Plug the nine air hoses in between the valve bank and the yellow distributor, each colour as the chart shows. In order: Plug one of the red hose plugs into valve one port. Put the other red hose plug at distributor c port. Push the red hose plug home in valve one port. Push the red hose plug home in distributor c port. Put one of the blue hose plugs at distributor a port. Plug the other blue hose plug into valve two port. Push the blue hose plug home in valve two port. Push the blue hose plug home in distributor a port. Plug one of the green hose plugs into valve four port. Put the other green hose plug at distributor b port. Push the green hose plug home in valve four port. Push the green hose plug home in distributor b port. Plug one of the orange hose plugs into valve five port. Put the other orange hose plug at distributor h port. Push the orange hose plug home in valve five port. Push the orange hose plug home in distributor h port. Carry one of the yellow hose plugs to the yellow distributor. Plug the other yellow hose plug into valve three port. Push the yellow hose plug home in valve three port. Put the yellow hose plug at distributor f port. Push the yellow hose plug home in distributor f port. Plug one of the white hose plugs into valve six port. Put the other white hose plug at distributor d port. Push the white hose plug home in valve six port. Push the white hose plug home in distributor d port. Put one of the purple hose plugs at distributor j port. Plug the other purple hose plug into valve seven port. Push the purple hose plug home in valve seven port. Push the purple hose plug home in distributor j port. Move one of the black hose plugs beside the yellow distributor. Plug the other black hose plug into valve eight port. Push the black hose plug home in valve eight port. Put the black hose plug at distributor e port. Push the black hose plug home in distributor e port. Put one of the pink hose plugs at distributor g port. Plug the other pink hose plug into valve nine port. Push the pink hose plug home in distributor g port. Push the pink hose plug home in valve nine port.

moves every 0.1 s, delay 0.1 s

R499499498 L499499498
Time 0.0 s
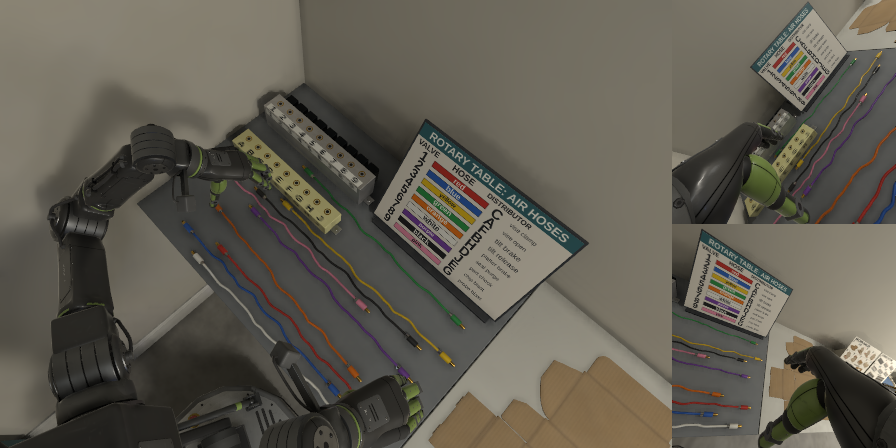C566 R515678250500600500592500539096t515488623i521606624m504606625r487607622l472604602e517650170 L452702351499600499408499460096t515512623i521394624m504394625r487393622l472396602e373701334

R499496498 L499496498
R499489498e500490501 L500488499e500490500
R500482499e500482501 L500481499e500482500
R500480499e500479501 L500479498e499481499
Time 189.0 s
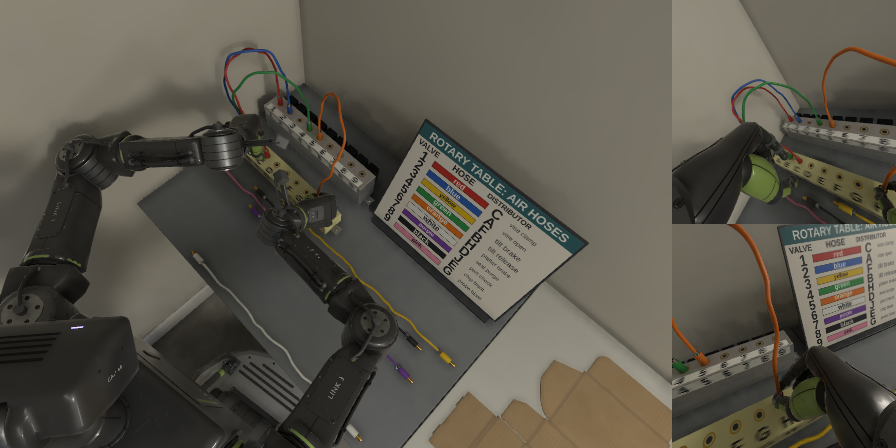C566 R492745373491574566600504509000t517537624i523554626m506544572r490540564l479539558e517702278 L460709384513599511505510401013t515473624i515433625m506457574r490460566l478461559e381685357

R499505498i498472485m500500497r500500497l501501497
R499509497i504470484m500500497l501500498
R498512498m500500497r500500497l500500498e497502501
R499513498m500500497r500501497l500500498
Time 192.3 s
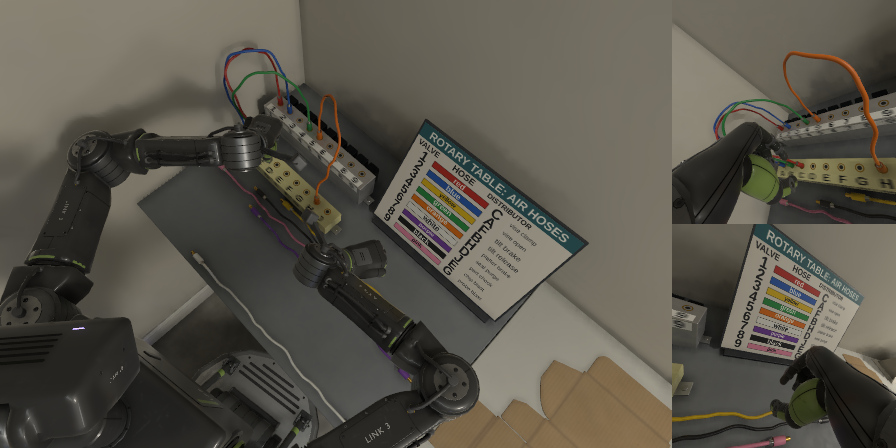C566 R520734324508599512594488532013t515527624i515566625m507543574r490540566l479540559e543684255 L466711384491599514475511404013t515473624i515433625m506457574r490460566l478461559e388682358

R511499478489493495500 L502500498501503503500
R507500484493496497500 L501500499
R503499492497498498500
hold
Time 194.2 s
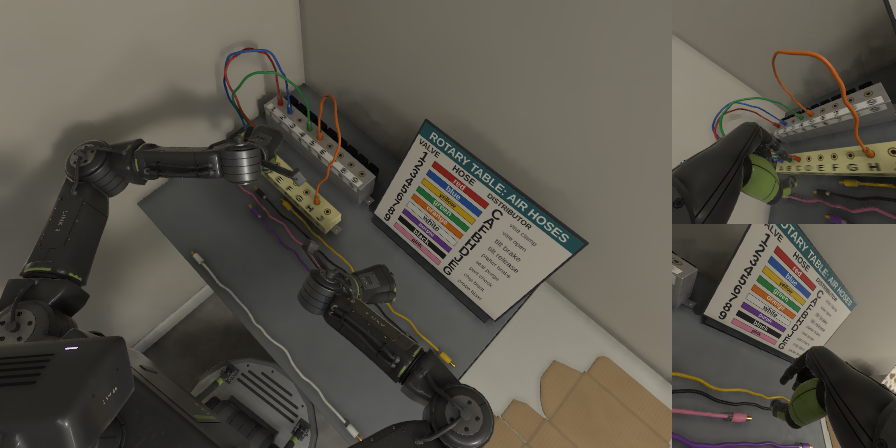C566 R524734304515599499590487542013t515527624i515566625m507543574r490540566l479540559e545680236 L464711372488598515472511405013t515473624i515433625m506457574r490460566l478461559e387681345

hold
hold
hold
hold
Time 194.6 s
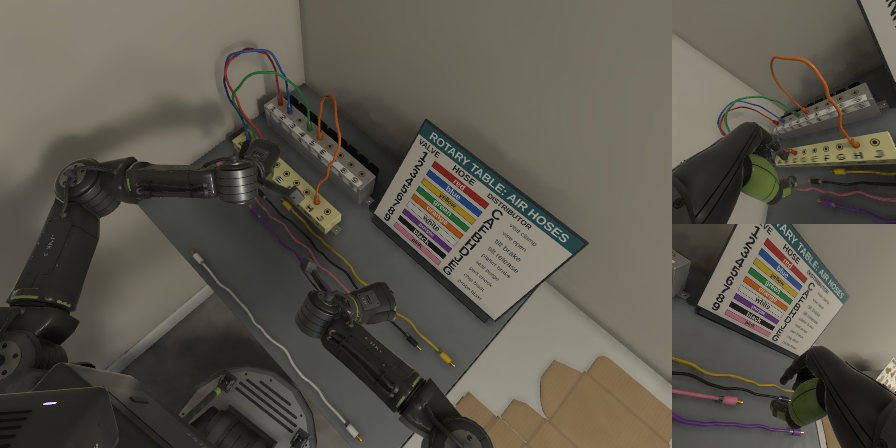C566 R524735302515599498590487542013t515527624i515566625m507543574r490540566l479540559e545680235 L465711371488598515472511405013t515473624i515433625m506457574r490460566l478461559e388681344

hold
hold
hold
hold
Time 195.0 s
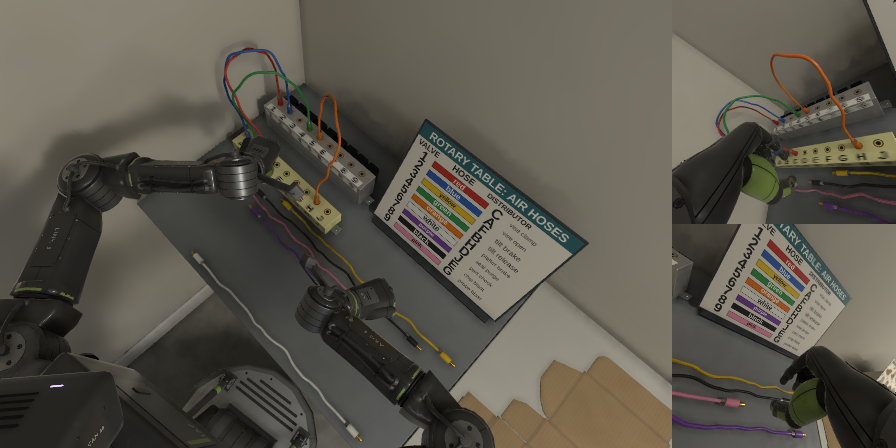C566 R523734301515599499590487542013t515527624i515566625m507543574r490540566l479540559e545680235 L464710369488598515472511405013t515473624i515433625m506457574r490460566l478461559e387681344

hold
R507500497496499498500 L500504499501502503500
R514501491493497496500 L499507496503504506500
R521502487490495495500 L500510495504506509500
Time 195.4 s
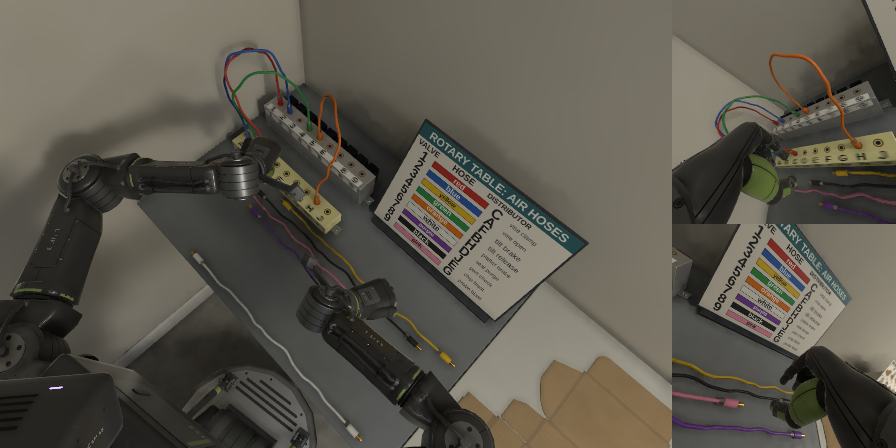C566 R526735300517598495589487544013t515527624i515566625m507543574r490540566l479540559e546679233 L465712370485597516469511405013t515473624i515433625m506457574r490460566l478461559e388681344

R525503486488495494500 L501513495504508510500
R528503486487495494500 L501515496505508511500
R528504487486494494500e504494492 L500516496505508511500
R527505487486494493500e503493492 L500515496504508511500
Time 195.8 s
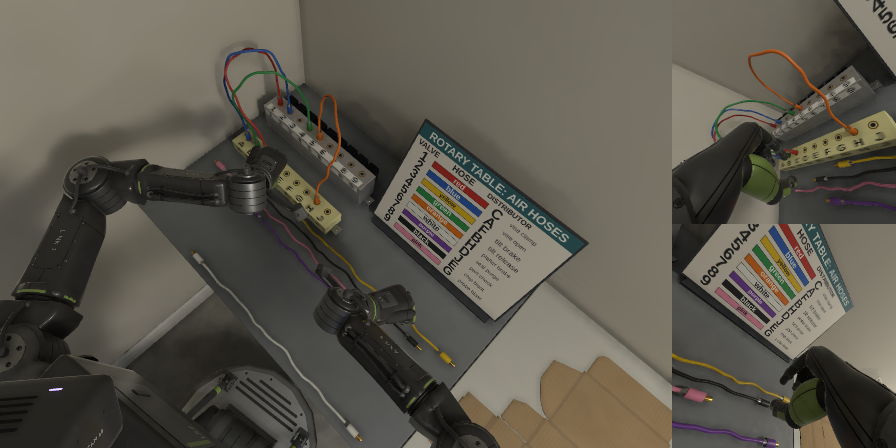C566 R538736294526594478584489553013t515527624i515566625m507543574r490540566l479540559e547677229 L465718369472593525457512410013t515473624i515433625m506457574r490460566l478461559e391683343

R526506486487494493500e502497494 L500515495504508512500
R526509486487495494500e502500494 L500515495505508511500
R527513485487495494500e501502496 L500515495505508511500
R527515486487494493500e501502497 L499516496505508511500
